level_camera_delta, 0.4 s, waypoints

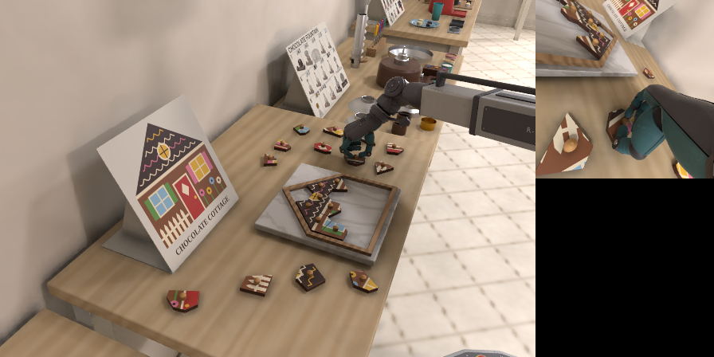R 286 710 1193, 0 100 -1, -98 0 -20, 3, tips 17 32 104, 18 63 105, 6 36 87, -9 31 78, -18 32 70. Base. Camera 721, 2 55 83, 100 -4 0

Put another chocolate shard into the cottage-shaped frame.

R499505500500500500497t501504498i501492497m500500498r500499498l501500499 B500500500
